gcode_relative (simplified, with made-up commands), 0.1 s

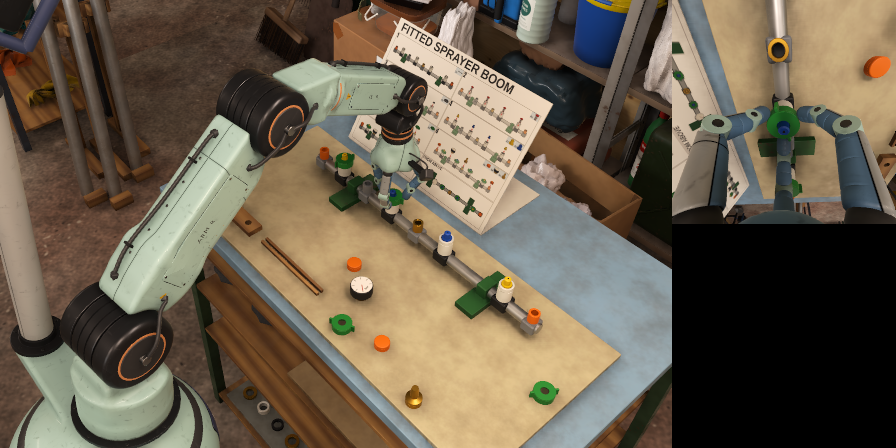R 596 74 91, 0 0 -100, -83 56 0, 37, tips 0 -27 147, 22 13 147, -23 13 147. Base. Camera -195 -682 1104, 46 54 -71, 76 -65 0

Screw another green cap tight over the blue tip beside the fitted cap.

G91 G1 X0.0 Y0.0 Z0.0 A0.0 B0.0 C0.0 S17.9
M100 (thumb) 0.0 8.6 -2.7
M100 (index) -7.4 -4.3 -3.9
M100 (middle) 9.4 -5.2 -3.8
